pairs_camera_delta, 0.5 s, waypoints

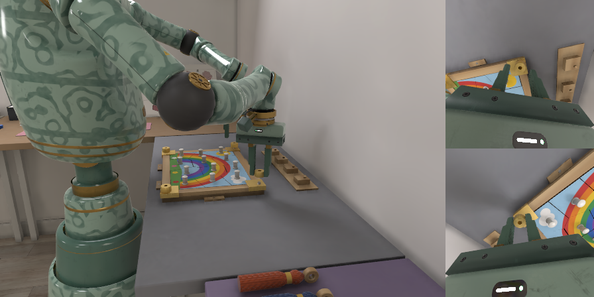R 91 55 822, 0 96 28, -95 -9 30, 24. L 39 -47 1132, 0 96 28, 96 8 -28, 40. Base. Camera 357, -1 -96 -29

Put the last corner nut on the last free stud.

R: position x=-1 y=+7 z=+10 rotation rx=+0.4 ry=-3.9 rz=-1.1 grip=-24 | L: position x=-1 y=+0 z=+0 | base forward=+0 left=+0 turn_left=+0.0
